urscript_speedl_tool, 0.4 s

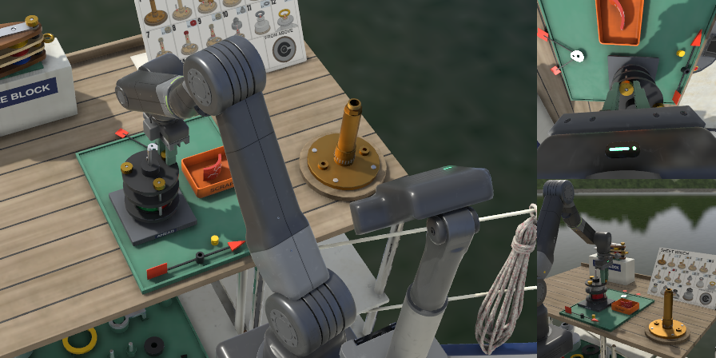R -125 1419 1279, 0 100 0, 57 0 -82, 24. Base. Camera 1580, 5 76 65, 100 -6 0

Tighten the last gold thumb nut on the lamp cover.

speedl(in_tool([0.000, 0.000, 0.000, -0.01, 0.01, 2.16]), a=5)
rq_move(254)
set_base([0.000, 0.000, 0.000])
